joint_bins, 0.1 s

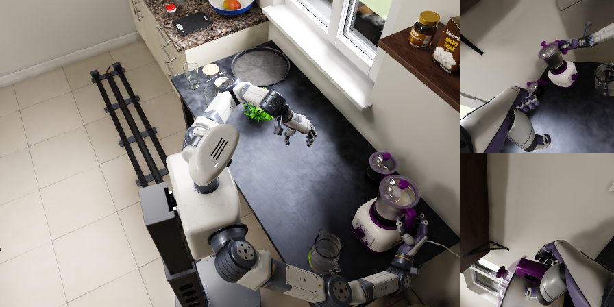R joints 56 26 -74 32 28 62 147, 730 -184 1067, 3 90 42, 100 -6 4, 57, tips 15 10 124, 21 83 125, 4 83 125, -12 83 122, -28 85 110. L joints 71 52 -43 134 72 -99 49, 439 170 1199, 0 0 -100, -94 34 0, 62, tips 15 -8 124, 21 -85 125, 4 -86 125, -12 -86 121, -28 -88 110. Torso joints 784. Base. Camera -18 -631 2359, 14 58 -80, 95 -30 -5

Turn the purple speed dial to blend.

132 133 123 127 122 128 131 153 128 128 128 128 128 128 128 128 128 128 128 128 128 128 128 128 128 128 128 128 128 128 167 128 128 128 128 128 128 128 128 128 128 128 128 128 128 128 128 128 128 128
